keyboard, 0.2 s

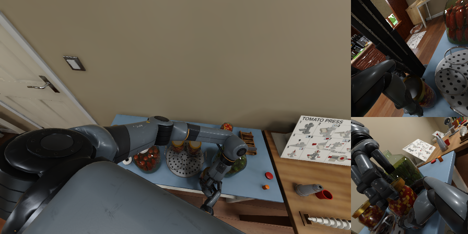R 183 775 151, -20 22 95, 98 0 21, 71, tips 16 4 124, 28 91 125, 6 91 124, -14 43 56. L 181 703 157, -1 100 2, 62 -1 78, 90, tips 17 7 124, 28 -100 125, 6 -100 124, -13 -40 66. Base. Head 25 53. Camera 833, 0 80 60, 100 0 0

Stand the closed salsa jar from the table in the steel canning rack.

R> x15 L> q6
